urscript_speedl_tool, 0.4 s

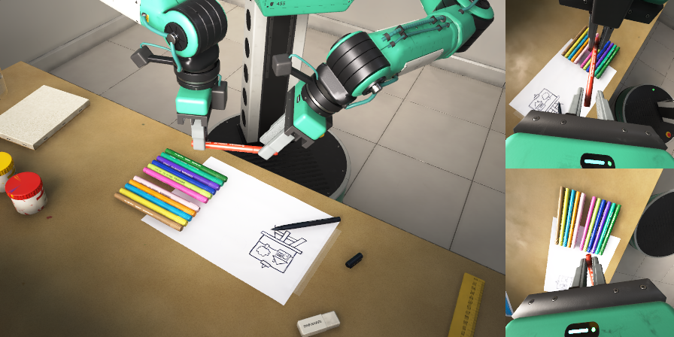R -64 506 600, 1 100 0, 9 0 100, 11. L 52 505 590, -57 82 5, 9 0 100, 25. Camera 1385, 4 69 72, 100 -5 0

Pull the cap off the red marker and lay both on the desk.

speedl(in_tool([0.000, 0.000, 0.000, 0.00, 0.00, 0.00]), a=5) # right
rq_move(255) # right
speedl(in_tool([-0.009, -0.001, -0.006, 0.00, 0.00, 0.00]), a=5) # left
rq_move(255) # left
